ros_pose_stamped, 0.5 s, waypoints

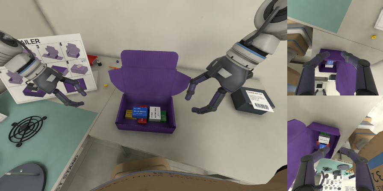R 273 -192 1006, -1 34 -94, -100 0 1, 29, tips 0 -23 146, 0 23 146. L 400 197 941, 0 -42 -91, 100 0 0, 30, tips 0 24 146, 0 -23 147. Base. Head -9 50. Camera 108 -12 1273, 62 -9 -77, -15 -99 0
right_pose: {position: {x: 0.2729, y: -0.1916, z: 1.0059}, orientation: {x: -0.698, y: 0.696, z: 0.123, w: 0.118}}
right_gripper: {position: 0.0293}
right_thumb: {thumb_x: 0.0000, thumb_y: -0.0230, thumb_z: 0.1464}
right_index: {index_x: 0.0000, index_y: 0.0229, index_z: 0.1463}
left_pose: {position: {x: 0.4003, y: 0.1968, z: 0.9411}, orientation: {x: 0.689, y: 0.692, z: -0.153, w: 0.153}}
left_gripper: {position: 0.0299}
left_thumb: {thumb_x: 0.0000, thumb_y: 0.0238, thumb_z: 0.1463}
left_index: {index_x: 0.0000, index_y: -0.0227, index_z: 0.1468}
base: {forward: 0.0000, left: 0.0000, turn_left: 0.000}
head: {pan: -0.150, tilt: 0.881}

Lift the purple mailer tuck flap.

right_pose: {position: {x: 0.2691, y: -0.1911, z: 1.0070}, orientation: {x: -0.698, y: 0.696, z: 0.122, w: 0.119}}
right_gripper: {position: 0.0298}
right_thumb: {thumb_x: 0.0000, thumb_y: -0.0232, thumb_z: 0.1464}
right_index: {index_x: 0.0000, index_y: 0.0239, index_z: 0.1466}
left_pose: {position: {x: 0.3968, y: 0.1972, z: 0.9425}, orientation: {x: 0.689, y: 0.691, z: -0.153, w: 0.154}}
left_gripper: {position: 0.0302}
left_index: {index_x: 0.0000, index_y: -0.0230, index_z: 0.1469}
base: {forward: -0.0577, left: 0.0280, turn_left: -0.188}
head: {pan: -0.132, tilt: 0.876}
